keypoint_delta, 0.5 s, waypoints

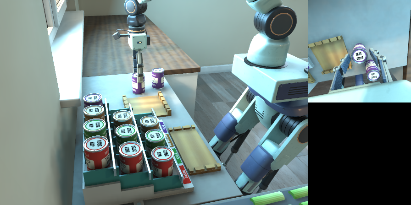R -67 434 1040, 0 100 -1, -24 1 97, 72. Base. Camera 1299, 0 48 88, 100 0 0

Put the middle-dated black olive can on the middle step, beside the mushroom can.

R500500500492500533508499466 B500500500
